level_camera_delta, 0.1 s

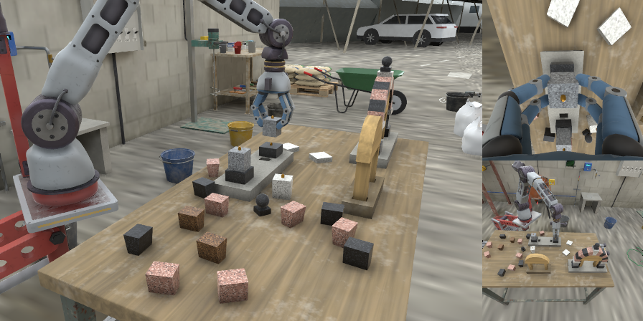R 93 290 1103, -1 100 -1, 89 0 -45, 37, tips 18 -26 146, 18 27 146, -18 27 146, -18 -26 146. Base. Camera 423, 0 35 94, 100 0 0

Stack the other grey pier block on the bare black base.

R499504501500500500485t500530487i500456478m500457478r500541479 B500500500
